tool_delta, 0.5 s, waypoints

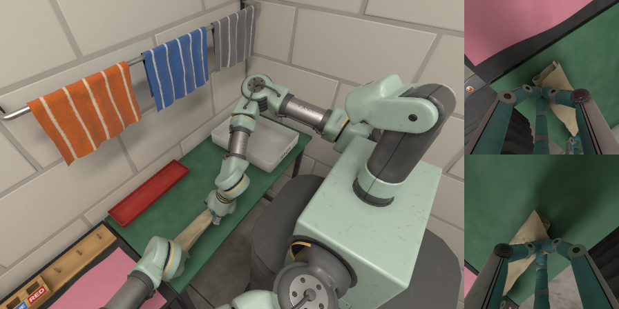R -79 765 454, -27 95 13, 79 30 -54, 1, tips 0 -8 143, 8 5 144, -7 4 144. L -202 766 291, -13 94 31, -78 -29 55, 0, tips 0 9 143, 5 -5 143, -8 -5 143. Base. Camera 1625, -2 72 70, 100 3 0

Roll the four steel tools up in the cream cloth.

R500504506501500500529t500523483i469482471m531482471 L501495505499500500528t500478484i472518473m530518472 B500500500
